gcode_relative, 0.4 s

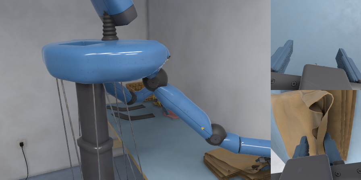R 427 -607 70, 41 57 -71, -28 -66 -69, 34. L 664 63 135, -5 -56 -83, -100 9 0, 93. Base. Camera -759 -823 788, 73 63 -28, 64 -76 -5

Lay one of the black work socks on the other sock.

T1 G91 G1 X-10.8 Y-16.9 Z12.6 A-3.3 B-0.6 C-0.4 S34.6
